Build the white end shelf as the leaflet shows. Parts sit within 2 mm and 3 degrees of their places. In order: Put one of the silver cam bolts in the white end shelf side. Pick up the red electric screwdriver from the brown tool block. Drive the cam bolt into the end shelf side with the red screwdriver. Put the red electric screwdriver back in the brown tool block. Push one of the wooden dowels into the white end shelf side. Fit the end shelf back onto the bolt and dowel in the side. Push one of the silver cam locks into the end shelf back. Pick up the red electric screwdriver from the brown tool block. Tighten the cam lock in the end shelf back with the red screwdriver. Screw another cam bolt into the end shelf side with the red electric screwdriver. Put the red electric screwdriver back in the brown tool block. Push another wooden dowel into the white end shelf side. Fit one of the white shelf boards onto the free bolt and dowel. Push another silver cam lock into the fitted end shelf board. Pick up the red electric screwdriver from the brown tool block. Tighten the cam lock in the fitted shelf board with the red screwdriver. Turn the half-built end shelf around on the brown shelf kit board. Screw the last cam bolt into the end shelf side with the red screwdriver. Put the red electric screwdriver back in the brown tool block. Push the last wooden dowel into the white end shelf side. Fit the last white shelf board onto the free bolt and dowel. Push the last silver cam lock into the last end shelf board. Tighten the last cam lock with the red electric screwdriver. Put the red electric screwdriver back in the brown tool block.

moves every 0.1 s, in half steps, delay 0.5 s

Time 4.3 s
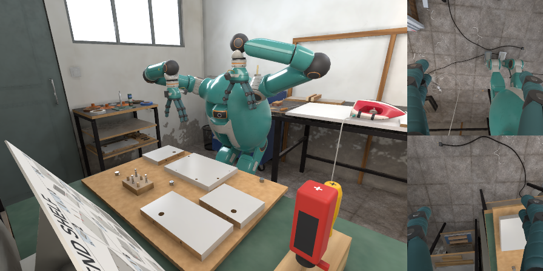C519 R460561512500600500568500426126t500425646i512574647m488574647e419513574 L534541475500600501431500573126t500575645i512426647m488426647e604504462

hold
B502501500
B506505501
B512511503
B518517505
B523522506
B528526507
B532529508
B535533509
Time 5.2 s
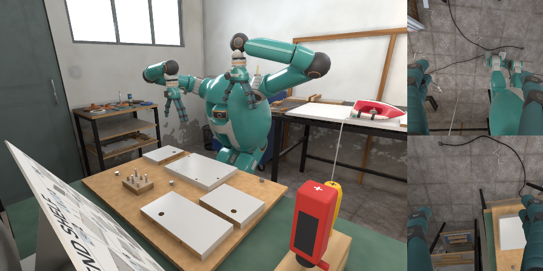C519 R460560507500600499568500427126t500425646i512574647m488574647e419513570 L534540471500600500431500572126t500575645i512426647m488426647e604504459

B538535510
B539537510
B539537510
B539537510
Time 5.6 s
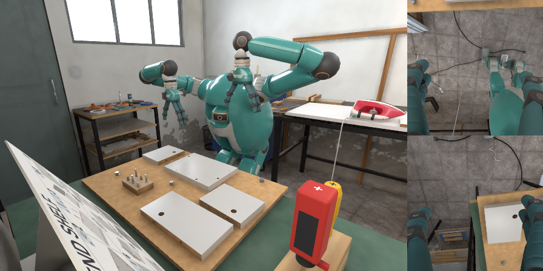C519 R460561488500600499570500428126t500425646i512574647m488574647e418513552 L536540453500600500429500571126t500575645i512426647m488426647e605504445

B538535510
B537534510
B534531509
B530528507
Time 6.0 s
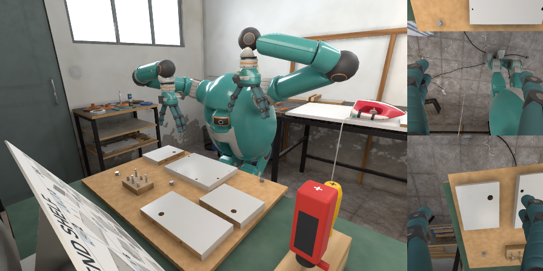C519 R462561462500600500572500430126t500425646i512574647m488574647e418513525 L538541430500600501427500569126t500575645i512426647m488426647e608504424

B525524506
B520519505
B515513504
B509508503
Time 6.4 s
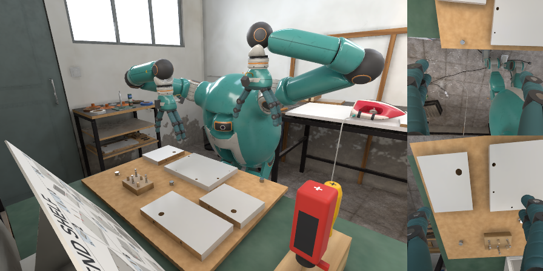C519 R463561441500600500574500432126t500425646i512574647m488574647e418513500 L541541411500600501426500567126t500575645i512426647m488426647e611504404

hold
hold
hold
hold
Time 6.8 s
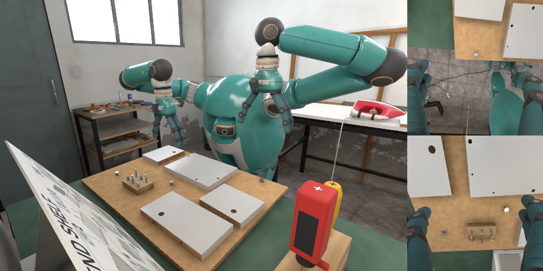C519 R465561427500600500575500433126t500425646i512574647m488574647e419513486 L543541397500600501424500565126t500575645i512426647m488426647e613504393

hold
hold
hold
R498500498t500501500i500499500m500499500 L500498498498500502500t500499500i500501500m500501500
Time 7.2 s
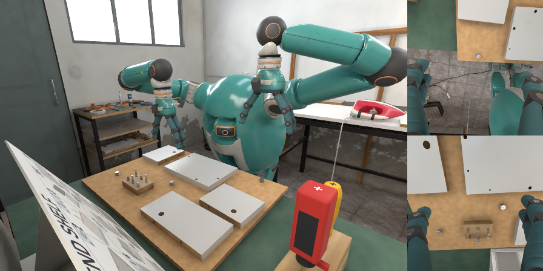C519 R465561427500600500575500434126t500425646i512574647m488574647e419513484 L543540398500600501424500565126t500575645i512426647m488426647e614504392

R493502486494492498500t500509500i500491500m500491500 L499494484492500508500t500491500i500509500m500509500
R484504469490484499500t500512500i500488500m500488500 L500488464485502515500t500488500i500512500m500512500
R473506447486480499500t500511500i500489500m500489500 L499478438479502521500t500489500i500511500m500511500
R466510432484478497500t500508499i500490499m500490499 L498470418475502523500t500492500i500511500m500511500
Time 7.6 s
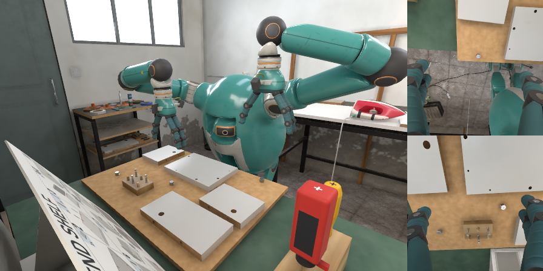C519 R465561427500600500575500434126t500425646i512574647m488574647e419513484 L543541397500600501424500565126t500575645i512426647m488426647e614504392

R462516424482476497500t500506500i500489500m500489500 L497468406473502523500t500493500i500511500m500511500
R462524422482474497500t500506500i500489500m500489500 L497466402475502523500t500494500i500511500m500511500
R464532428482476499500t500506500i500488500m500488500e503526488 L497468402477502521500t500494500i500504500m500504500
R469540438484478499500t500507500i500489500m500489500 L497468402475502521500t500494500i500504500m500504500
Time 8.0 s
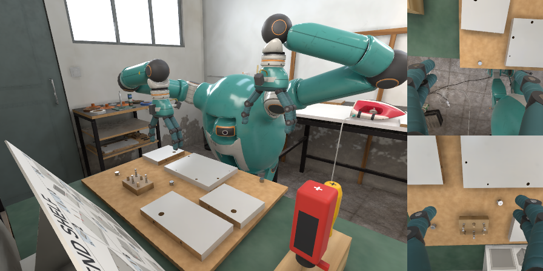C519 R461562418502600492582494443106t500438646i512561647m488561647e419515484 L543537387488599489425498566107t500562646i512439647m488439647e618507394

R478540459486484499500t500508500i500489500m500489500 L497470402475502521500t500499500i500501500m500501500
R489536481492490498500t500509500i500488500m500488500 L497472402477500521500t500495501i500508500m500508500
R496520494t500509500i500488500m500488500 L497474400477500523500t500499500i500502500m500502500
R500506498498498500500t500509500i500488500m500488500 L497476400475502523500t500498500i500501500m500501500
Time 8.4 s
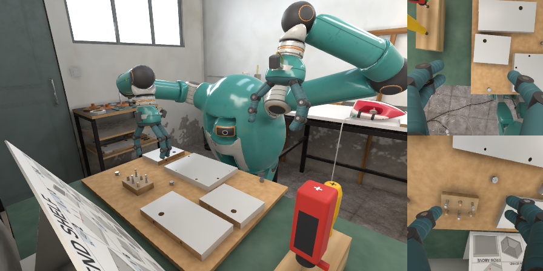C519 R453567402506598480591486460084t500445646i512547647m488547647e419521481 L542530366472592472427498568089t500555646i512449647m488449647e622511396

Rt500508500i500488500m500488500 L497478400475502523500t500486498i500509499m500509499
Rt500511500i500487500m500487500 L497482400475502523500t500498499i500499500m500499500
Rt500512500i500489500m500489500 L495490402473502525500i500497500m500497500
Rt500512500i500494500m500494500 L495500408473502525500
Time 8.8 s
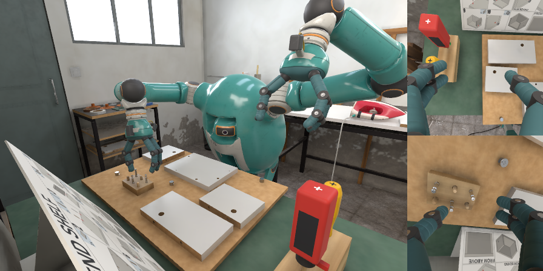C519 R451573398508597476593484467063t500454646i512535647m488535647e419526481 L541525347460582459427498569080t500551647i512454647m488454647e624512397

Rt500513500i500496500m500496500 L496514430475502523500
Ri500499500m500499500 L498524456481500519500
Rt500508498i500492498m500492498 L499518482491500511500
Rt500504500i500499500m500499500 L498506496496500504500
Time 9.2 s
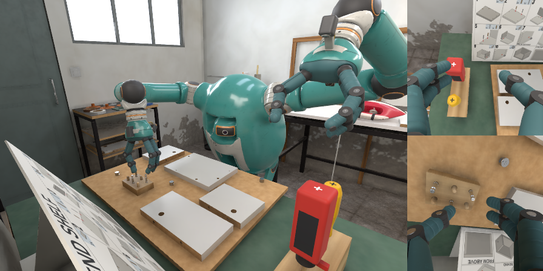C519 R451573398508597476593484467034t500468646i512519647m488519647e419526481 L540521322445563445429499570077t500548645i512454647m488454647e625513397

Rt500507498i500496498m500496498
Rt500502500i500502500m500502500 L500500502
hold
Ri500503501m500503501
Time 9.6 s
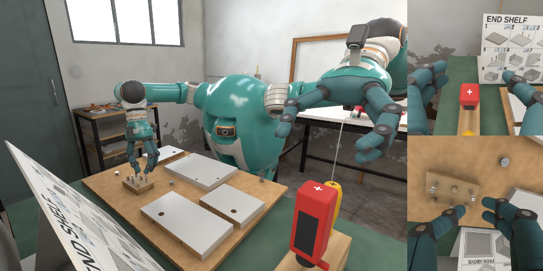C519 R451573398508597476593484467017t500480645i512515646m488515646e418526481 L540524314438550439429499571080t500549645i512452647m488452647e627515399

Rt500499501
hold
hold
hold
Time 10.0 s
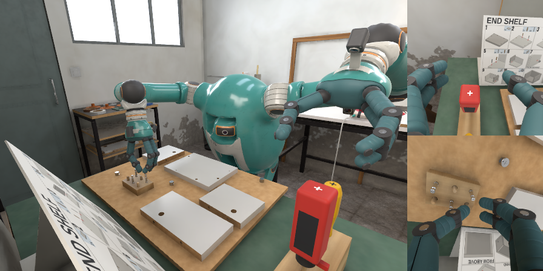C519 R451573398508597476593484467015t500483645i512515646m488515646e419526481 L540524314438550439429499571080t500549645i512452647m488452647e627516399

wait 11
R500514500
R500526500502502500500
R502530500
R502524500500500500500
R500514500
hold
hold
